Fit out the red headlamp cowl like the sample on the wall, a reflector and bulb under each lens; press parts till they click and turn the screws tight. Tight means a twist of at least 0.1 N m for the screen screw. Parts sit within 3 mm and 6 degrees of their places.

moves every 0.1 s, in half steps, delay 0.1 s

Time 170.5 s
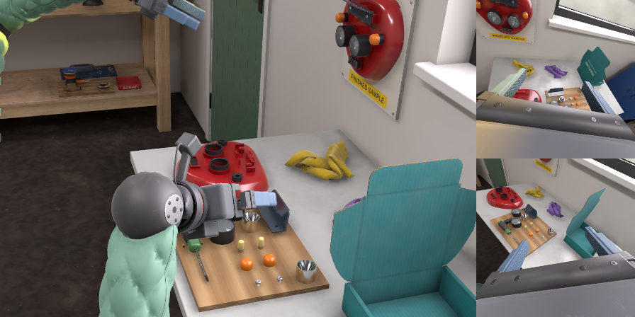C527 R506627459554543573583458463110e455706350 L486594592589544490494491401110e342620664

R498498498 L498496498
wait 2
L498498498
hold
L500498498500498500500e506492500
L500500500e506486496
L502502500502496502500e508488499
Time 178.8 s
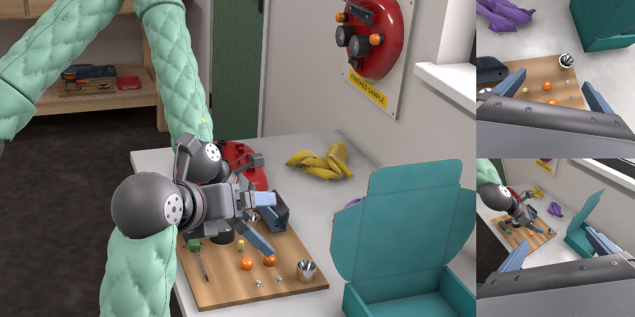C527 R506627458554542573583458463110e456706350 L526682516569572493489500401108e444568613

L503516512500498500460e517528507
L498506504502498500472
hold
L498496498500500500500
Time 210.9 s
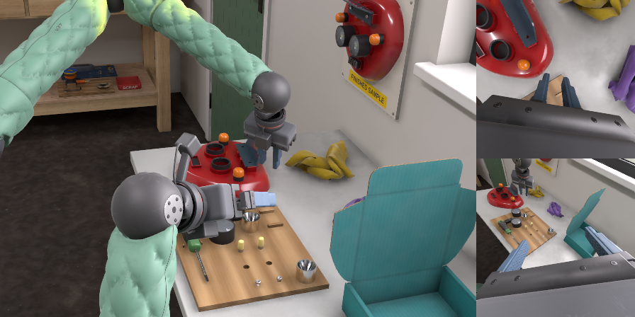C527 R506627459554543573583458463110e455706350 L527677582508595530586508450025e427588641

L502500426503536486500
L502500428503534486500
L502500426503536486500
L502500426503536486500
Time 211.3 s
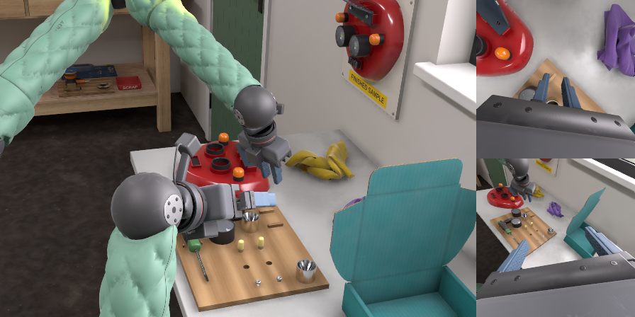C527 R506627459554543573583458463110e456706350 L528678567526592528571502429025e430585637

L502500426503536484500e532496475
L502500426503534484500e534498475
L502502426503534486500e536496471
L502500424503536486500e536494469
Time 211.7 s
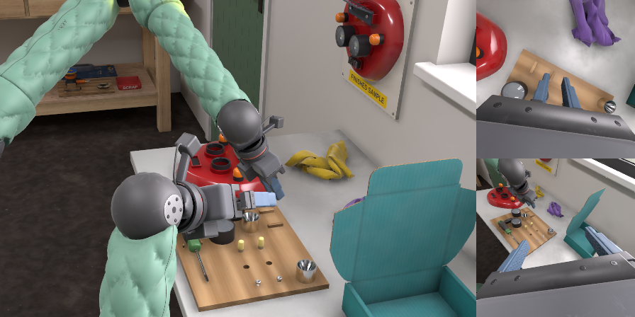C527 R506627459554543573583458463110e456706350 L529679551542588522550497413025e435582632

L502500422503536486500e536496469
L500500424503536486500e536496469
L500500426503536486500e536498469
L500498424503536486500e538500469
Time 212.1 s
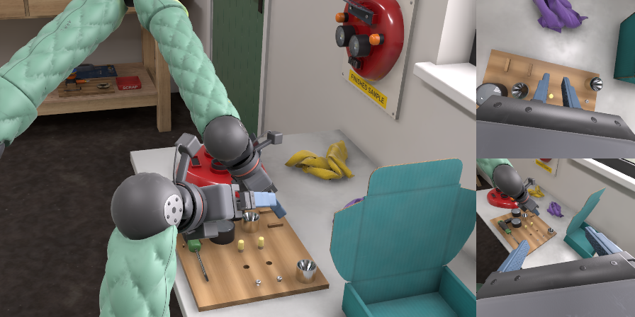C527 R506627459554543573583458463110e456706350 L530680537554583513528496404025e441580627

L500500424503534486500e540502467
L500502422503534486500e541504465
L498504424503534486500e541508465
L499514430503528488500e545512464
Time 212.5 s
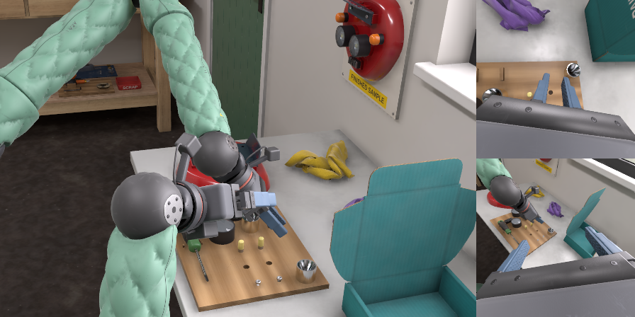C527 R506627459554543573583458463110e456706350 L531681518565576498499498400025e447580621

L499520440501520492500e547516464
L499522458500512496500
L498516476500506498500
L497508488
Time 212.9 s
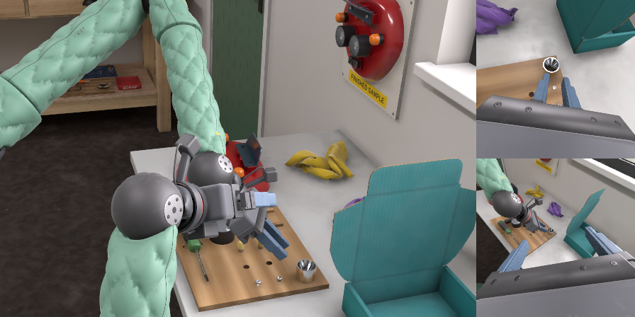C527 R506627459554543573583458463110e456706350 L531685506568572488483500401025e455582615

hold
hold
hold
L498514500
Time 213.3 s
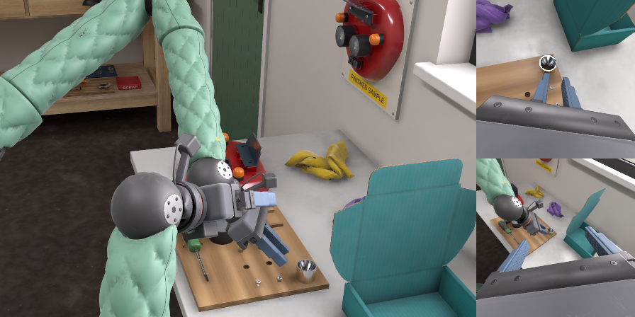C527 R506627459554543573583458463110e456706350 L531687504568572487482500402025e456582613

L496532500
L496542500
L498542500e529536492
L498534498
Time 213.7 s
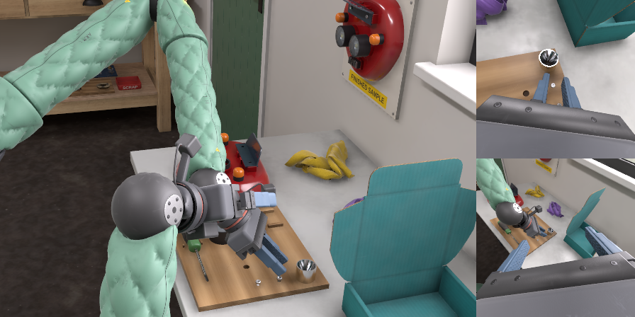C527 R506627459554543573583458463110e456706350 L531694505568572487482500402025e459585613

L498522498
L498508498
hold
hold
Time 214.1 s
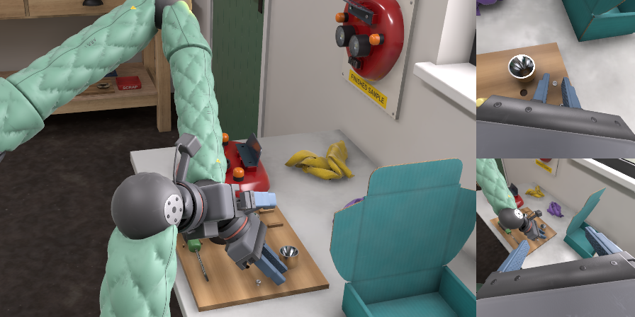C527 R506627459554543573583458463110e456706350 L531698505568572487482500402025e462589612

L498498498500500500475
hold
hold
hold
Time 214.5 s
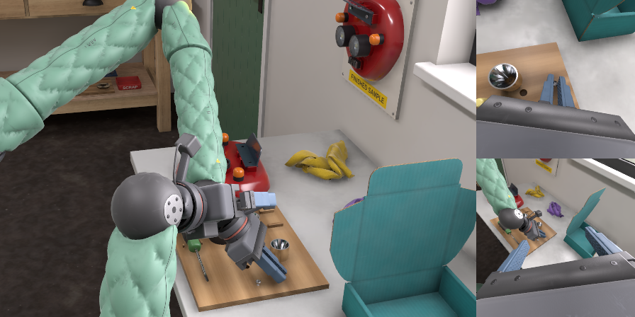C527 R506627459554543573583458463110e456706350 L531698505568572487482500402009e462589612

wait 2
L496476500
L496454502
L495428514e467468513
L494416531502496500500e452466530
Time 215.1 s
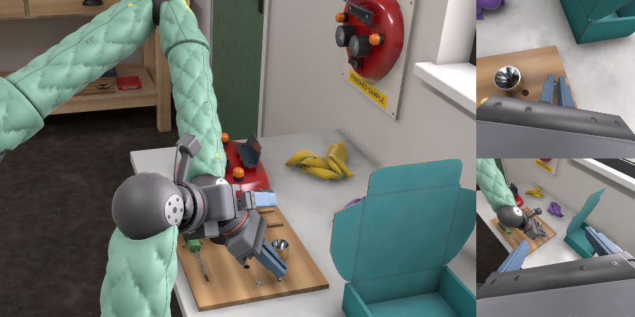C527 R506627459554543573583458463110e456706350 L531694505568572487482499402009e459586613

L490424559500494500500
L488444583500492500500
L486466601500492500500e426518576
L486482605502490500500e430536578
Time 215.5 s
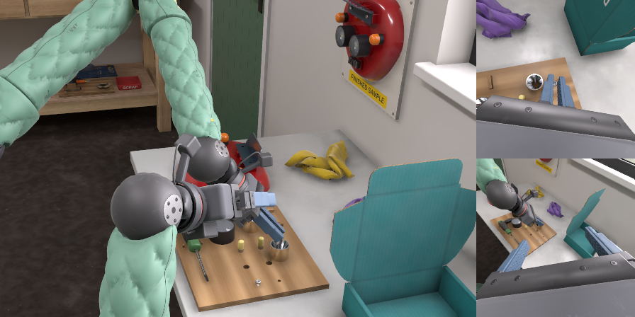C527 R506627459554542573583458463110e456706350 L529679517569572490486499401009e444581625

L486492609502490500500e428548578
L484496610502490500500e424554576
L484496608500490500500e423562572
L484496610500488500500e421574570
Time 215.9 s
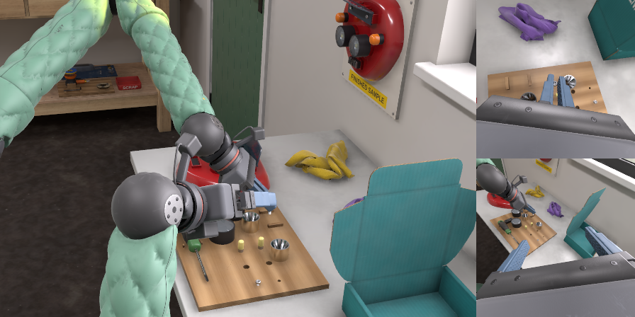C527 R506627459554543573583458463110e456706350 L526677540569572494492500400009e426591643

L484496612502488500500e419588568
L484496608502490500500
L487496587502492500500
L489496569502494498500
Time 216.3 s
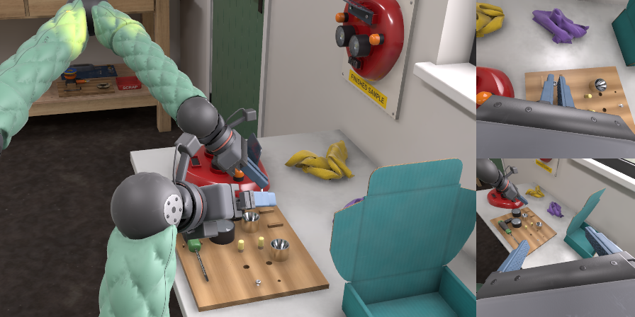C527 R506627459554542573583458463110e455706350 L523677564569572500500500400009e406612659

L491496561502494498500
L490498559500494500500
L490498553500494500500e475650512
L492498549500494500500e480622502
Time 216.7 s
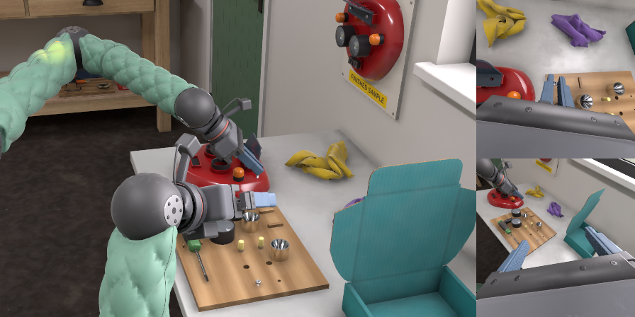C527 R506627458554542573583458463110e455706350 L521677577570572502503500400009e395641666

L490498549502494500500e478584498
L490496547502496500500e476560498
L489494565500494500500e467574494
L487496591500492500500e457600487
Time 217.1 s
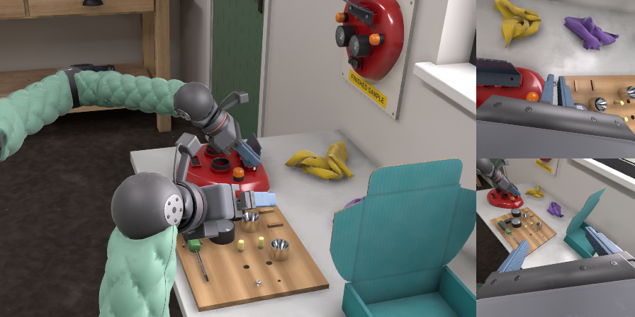C527 R506627458554542573583458463110e455706350 L520678588570572505507500400009e389666666

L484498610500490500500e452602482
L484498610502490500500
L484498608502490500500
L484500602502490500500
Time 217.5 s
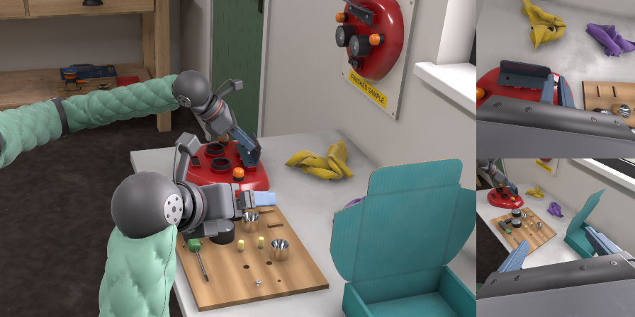C527 R506627459554543573583458463110e455706350 L517678610569572509513500401009e379688662

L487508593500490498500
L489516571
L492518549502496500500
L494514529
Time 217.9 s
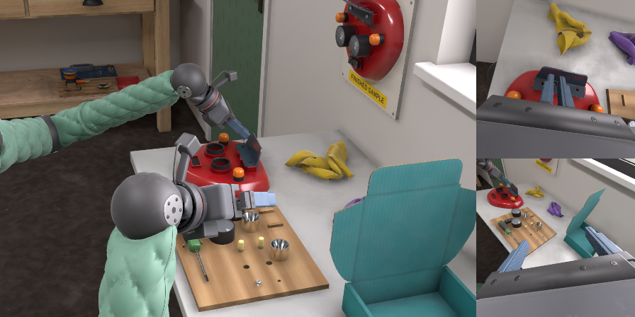C527 R506627459554543573583458463110e455706350 L514680629569572513519499402009e371700658

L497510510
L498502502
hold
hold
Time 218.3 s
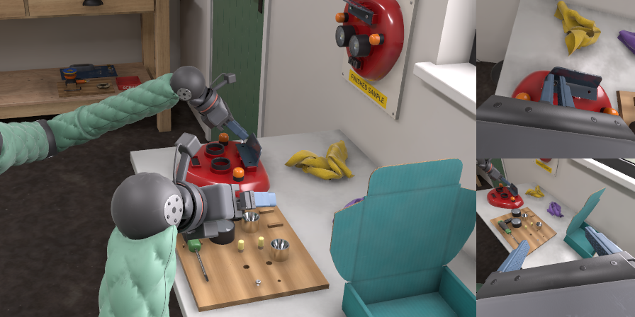C527 R506627459554543573583458463110e455706350 L514683634568572514520500402009e369702657

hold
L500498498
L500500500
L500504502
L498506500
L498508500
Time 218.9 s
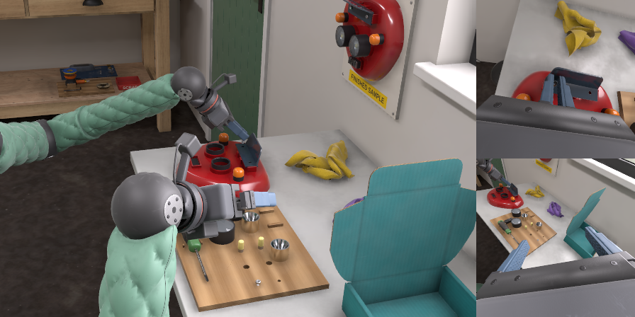C527 R506627459554543573583458463110e455706350 L514684634568572514520500402009e369702657

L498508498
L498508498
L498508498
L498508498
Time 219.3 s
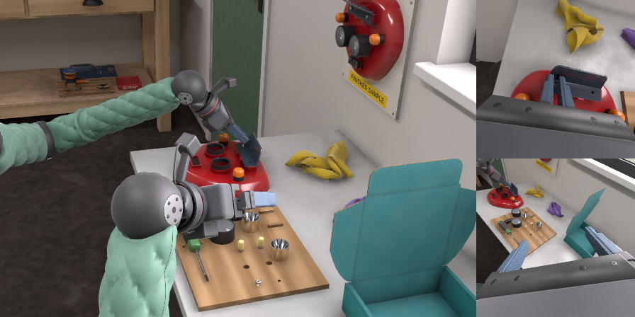C527 R506627459554543573583458463110e455706350 L514686634568572514520500402009e368703657

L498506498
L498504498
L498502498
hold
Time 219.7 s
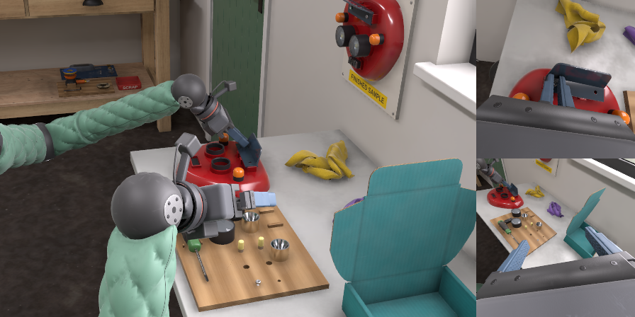C527 R506627459554543573583458463110e455706350 L514689634568572514520500402009e367704656

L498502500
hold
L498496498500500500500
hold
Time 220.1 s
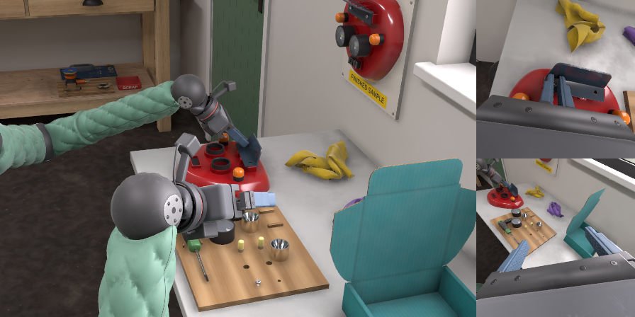C527 R506627458554542573583458463110e455706350 L514689634569571514520500402009e367704656

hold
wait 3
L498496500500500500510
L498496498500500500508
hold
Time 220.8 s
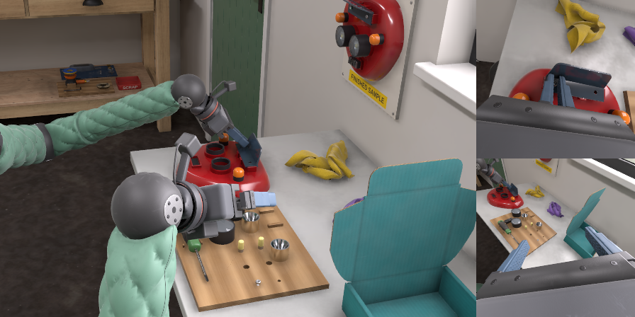C527 R506627459554543573583458463110e455706350 L514689634569571514520500402009e367704656

hold
L498496500
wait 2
L498494498
L498476498
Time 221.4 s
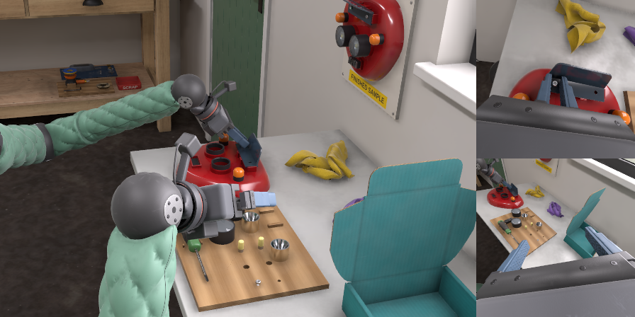C527 R506627459554543573583458463110e455706350 L514689634569571514520500402017e367704656

L497458492
L500444470500504500500
L502442444500506500500
L502462416500508500500
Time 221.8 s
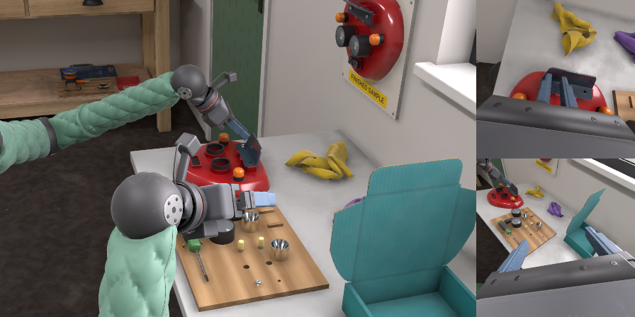C527 R506627459554543573583458463110e455706350 L515680630569571513518500402017e370700658

L502486398500508500508
L502498392500510500500
L502500390500510500500
L502500390498510500500
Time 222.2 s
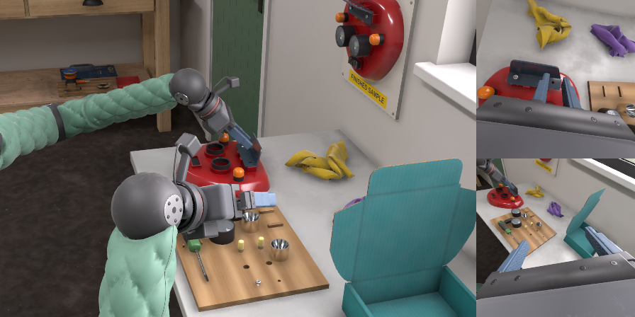C527 R506627459554543573583458463110e455706350 L516678608569572509512501401025e377690661

L502500392498510500500
L502498394500512500500
L500498402500510500500
L501498414500508500500
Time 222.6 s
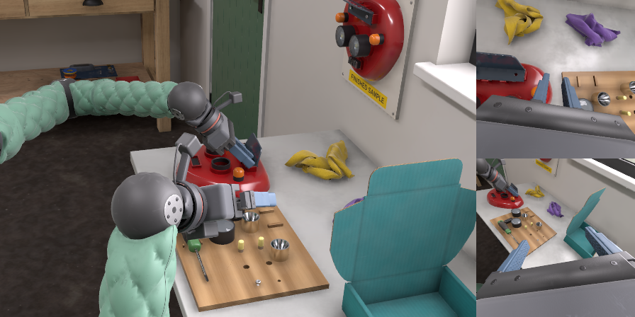C527 R506627459554543573583458463110e455706350 L517678586570572504505500400025e387672665

L499498430500508500500
L499496438498506500500e542340493
L499498438498506500500e545350485
L500498426500508500500e562348469
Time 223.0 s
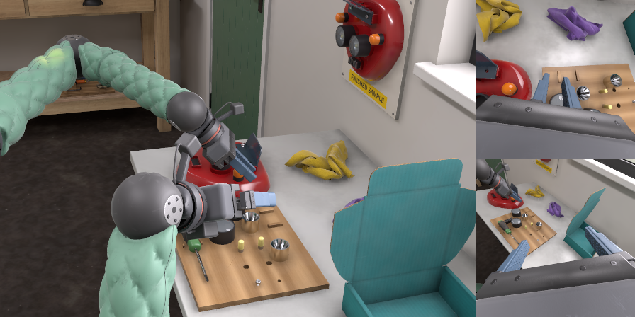C527 R506627459554543573583458463110e455706350 L517679571570572500501500400025e395642666

L502498416500510500500e573352456
L503500406500510500500e586364443
L502500398500510500500e597382432
L500500392500510500500e602396422
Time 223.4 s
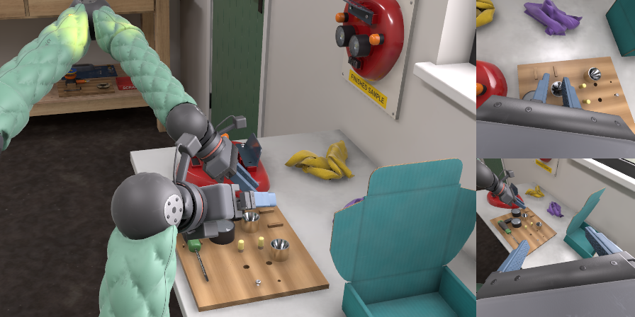C527 R506627458554543573583458463110e455706350 L518680553569572496494500400025e409612658

L501500388498510500500e604410416
L502500390498510500500e600430414
L501498388500512500500e597440410
L500502390500512500500e595452408
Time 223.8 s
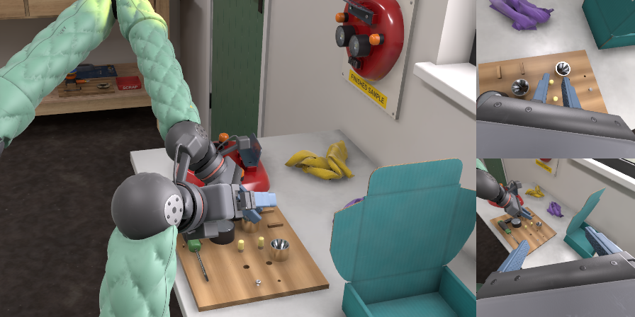C527 R506627459554543573583458463110e455706350 L519680529569572491487500401025e430592641

L502504392500510500500e593464407
L501510406500508500500
L500518424498506500500
L500518448498504500500
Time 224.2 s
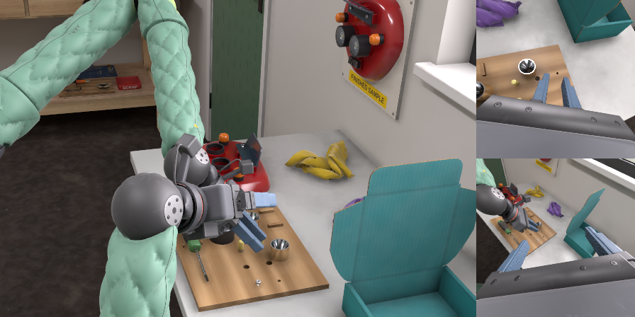C527 R506627458554543573583458463110e455706350 L520683507568572487480500402025e448583623

L500516470
L497512484
hold
hold
